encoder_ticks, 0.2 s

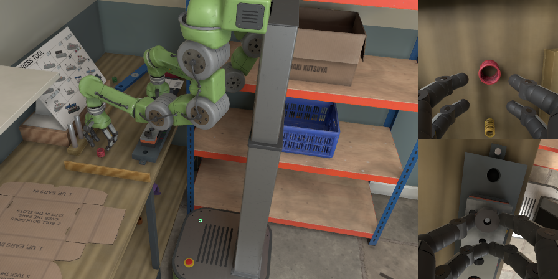R joints -13 -42 55 99 59 -146 -121, 332 -140 85, 0 0 -100, -98 -22 0, 22, tips 18 -20 146, 18 19 147, -18 6 141, -18 -6 141. L joints -18 -6 60 42 139 119 -28, 507 62 47, -1 0 -100, 100 -10 -1, 47, tips 18 32 147, 18 -32 147, -18 -32 147, -18 32 146. Torso joints 751. Base. Camera -97 1131 985, 13 -78 -62, -98 -19 3
1902,1572,2672,3175,2719,381,673,22,18,-20,146,18,19,147,-18,6,141,-18,-6,141,1847,1983,2733,2524,3635,3404,1725,47,18,32,147,18,-32,147,-18,-32,147,-18,32,146,751,0,0,2048

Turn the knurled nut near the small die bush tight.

1908,1548,2742,3109,2686,425,945,7,18,6,134,18,-17,128,-18,-14,130,-18,14,130,1847,1982,2733,2525,3635,3405,1725,47,18,31,147,18,-32,147,-18,-32,147,-18,32,147,751,0,0,2048
